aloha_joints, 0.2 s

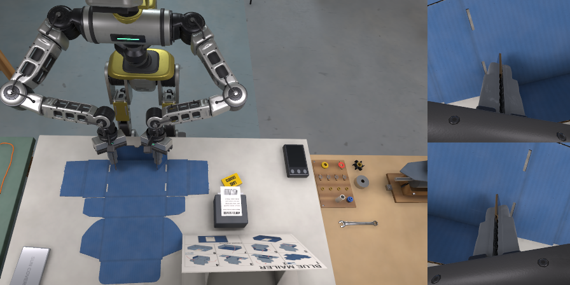R joints 69 31 -92 112 48 -82 54, 429 -77 71, 35 0 -94, 47 -86 17, 2. L joints 73 34 -96 113 50 -79 55, 430 95 71, 35 0 -94, -46 -87 -17, 2. Torso joints 439. Base. Camera 937 195 1176, -47 10 -88, 4 100 9
[1.278, 0.594, -1.680, 1.975, 0.878, -1.379, 0.969, 0.02, 1.209, 0.539, -1.605, 1.949, 0.843, -1.438, 0.940, 0.02, 0.439, 0.000, 0.000, 0.000]

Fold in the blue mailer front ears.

[1.312, 0.544, -1.747, 1.989, 0.877, -1.374, 0.718, 0.00, 1.246, 0.492, -1.674, 1.957, 0.848, -1.426, 0.692, 0.00, 0.439, 0.000, 0.000, 0.000]
